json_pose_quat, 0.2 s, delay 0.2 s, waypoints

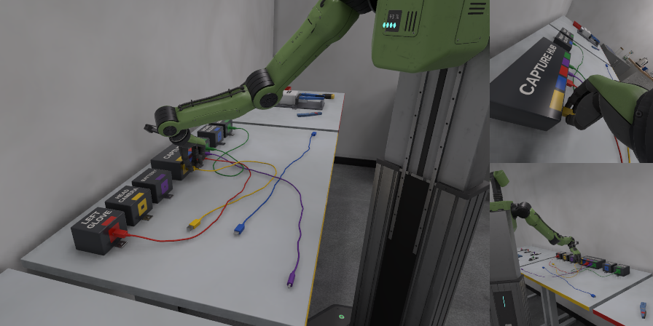R 366 -515 43, -4 -3 -100, -88 -47 5, 9, tips 12 35 123, 23 59 126, 6 58 125, -10 43 55. Base. Camera 763 447 517, -48 -77 -41, -85 53 -1
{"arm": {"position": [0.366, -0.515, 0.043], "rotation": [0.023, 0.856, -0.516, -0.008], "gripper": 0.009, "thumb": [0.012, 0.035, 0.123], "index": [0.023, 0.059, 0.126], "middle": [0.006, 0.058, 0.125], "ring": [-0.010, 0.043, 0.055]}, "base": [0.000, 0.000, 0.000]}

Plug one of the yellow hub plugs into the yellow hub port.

{"arm": {"position": [0.376, -0.522, 0.045], "rotation": [0.017, 0.857, -0.515, 0.002], "gripper": 0.000, "thumb": [0.017, 0.054, 0.117], "index": [0.021, 0.047, 0.121], "middle": [0.005, 0.049, 0.121], "ring": [-0.010, 0.042, 0.056]}, "base": [0.000, 0.000, 0.001]}
